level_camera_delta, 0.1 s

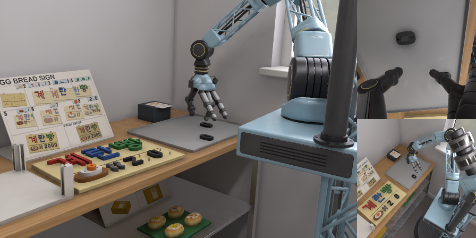R 104 408 1674, 0 100 -1, 64 0 -77, 67, tips 0 -47 176, 30 124 157, 0 44 178, -30 123 159. Camera 490, 1 25 97, 100 -3 0

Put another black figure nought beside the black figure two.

R526504550501502500501i500500500m500500500r500501498
